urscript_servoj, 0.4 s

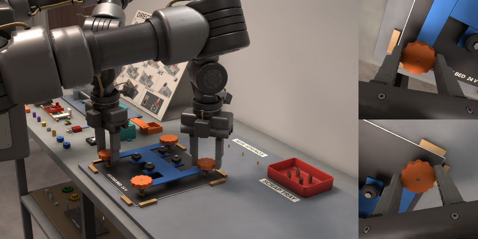R joints 99 8 -112 89 -70 9 125, 536 -78 914, 0 0 -100, 72 -69 0, 46. L joints 102 4 -111 130 -67 -3 -129, 344 67 913, 0 0 -100, 32 -95 0, 46. Torso joints 740. Camera 15 -1104 1456, 38 85 -36, 91 -41 -1
servoj([1.7263, 0.1395, -1.9466, 1.5520, -1.2206, 0.1603, 2.1778]) # right
rq_move(149) # right
servoj([1.7786, 0.0692, -1.9426, 2.2673, -1.1621, -0.0598, -2.2456]) # left
rq_move(149) # left
set_torso([0.740])

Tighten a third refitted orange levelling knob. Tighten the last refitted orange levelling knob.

servoj([1.7153, 0.1440, -1.9266, 1.5481, -1.2399, 0.1509, 2.6064]) # right
rq_move(168) # right
servoj([1.7802, 0.0656, -1.9434, 2.2686, -1.1604, -0.0596, -2.6779]) # left
rq_move(168) # left
